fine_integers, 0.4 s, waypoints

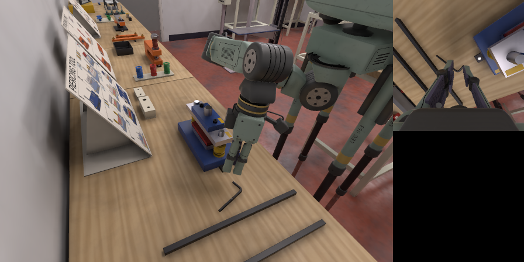R 632 129 88, 17 6 -98, -55 -82 -14, 21. Base. Camera 870 406 477, -33 -69 -64, -91 41 3
63226,12943,8759,-28959,8900,-2237,2113,0,0,0

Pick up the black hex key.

63185,15809,5576,-31173,-616,-787,2117,9,7,0
